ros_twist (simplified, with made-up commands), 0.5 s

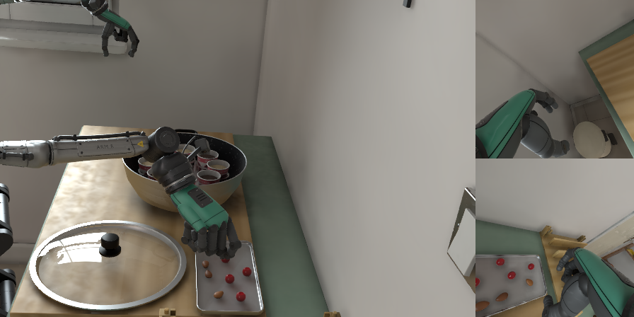R 485 -570 113, 3 -7 -100, 56 -82 8, 32, tips 16 13 114, 16 75 108, 6 44 74, -10 40 66, -22 39 59. L 504 415 215, 0 0 -100, -100 1 0, 62, tips 15 -8 125, 24 -86 126, 7 -85 125, -10 -41 66, -21 -39 59. Base. Camera 147 -1441 744, 36 83 -42, 93 -35 9

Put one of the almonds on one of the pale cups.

right_twist: {linear: {x: 0.039, y: -0.004, z: -0.111}, angular: {x: 0.05, y: 0.01, z: -0.16}}
right_gripper: {position: 0.016}
right_thumb: {thumb_x: 0.002, thumb_y: 0.012, thumb_z: -0.004}
right_index: {index_x: 0.003, index_y: -0.012, index_z: -0.002}
right_middle: {middle_x: 0.000, middle_y: 0.000, middle_z: 0.000}
right_ring: {ring_x: 0.000, ring_y: 0.000, ring_z: 0.000}
right_little: {little_x: 0.000, little_y: 0.000, little_z: 0.000}
left_twist: {linear: {x: 0.000, y: 0.000, z: 0.000}, angular: {x: 0.00, y: 0.00, z: 0.00}}
left_gripper: {position: 0.062}
left_thumb: {thumb_x: 0.000, thumb_y: 0.000, thumb_z: 0.000}
left_index: {index_x: 0.000, index_y: 0.000, index_z: 0.000}
left_middle: {middle_x: 0.000, middle_y: 0.000, middle_z: 0.000}
left_ring: {ring_x: 0.000, ring_y: 0.000, ring_z: 0.000}
left_little: {little_x: 0.000, little_y: 0.000, little_z: 0.000}
cmd_vel: {linear: {x: 0.000, y: 0.000}, angular: {z: 0.000}}
